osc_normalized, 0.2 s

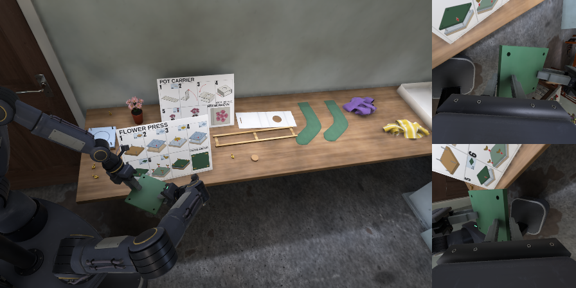R 392 -269 178, -9 65 -76, 10 -75 -66, 23. L 376 -142 178, 7 -50 -87, 12 -86 50, 29. Base. Camera 45 -604 1172, 56 23 -79, 48 -87 9

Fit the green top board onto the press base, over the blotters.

[0.000, 0.000, 0.000, 0.000, 0.000, 0.000, 0.62, 0.000, 0.000, 0.000, 0.000, 0.000, 0.000, 0.51, -0.064, 0.143, -0.029]
